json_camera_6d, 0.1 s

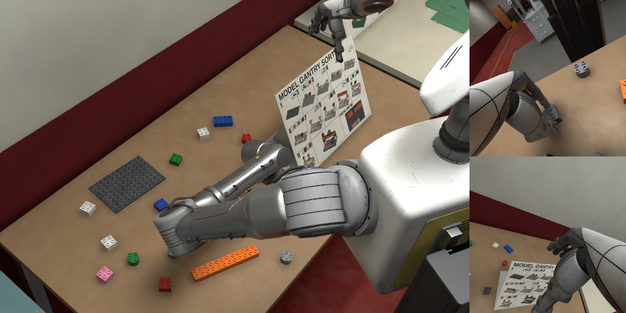R 224 -280 1369, -6 67 74, -37 -70 61, 104, tips 9 -10 133, 25 112 135, 7 113 135, -11 113 131. L 139 182 1590, -7 67 74, -90 -37 25, 12, tips 15 -32 134, 17 -72 135, 7 -47 75, -11 -43 66. Base. Camera 1306, 7 -67 -74
{"right": {"position": [0.224, -0.280, 1.369], "rotation": [-0.926, 0.234, -0.296, -0.371, -0.701, 0.609], "gripper": 0.104, "thumb": [0.009, -0.010, 0.133], "index": [0.025, 0.112, 0.135], "middle": [0.007, 0.113, 0.135], "ring": [-0.011, 0.113, 0.131]}, "left": {"position": [0.139, 0.182, 1.590], "rotation": [-0.436, 0.643, -0.630, -0.897, -0.367, 0.246], "gripper": 0.012, "thumb": [0.015, -0.032, 0.134], "index": [0.017, -0.072, 0.135], "middle": [0.007, -0.047, 0.075], "ring": [-0.011, -0.043, 0.066]}, "base": [0.000, 0.000, 0.000]}

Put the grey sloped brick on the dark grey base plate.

{"right": {"position": [0.224, -0.280, 1.369], "rotation": [-0.926, 0.235, -0.295, -0.371, -0.701, 0.609], "gripper": 0.104, "thumb": [0.009, -0.010, 0.133], "index": [0.025, 0.112, 0.135], "middle": [0.007, 0.113, 0.135], "ring": [-0.011, 0.113, 0.131]}, "left": {"position": [0.139, 0.181, 1.588], "rotation": [-0.436, 0.643, -0.630, -0.897, -0.367, 0.246], "gripper": 0.000, "thumb": [0.020, -0.071, 0.116], "index": [0.024, -0.032, 0.116], "middle": [0.007, -0.047, 0.073], "ring": [-0.011, -0.044, 0.063]}, "base": [0.000, 0.000, -0.001]}
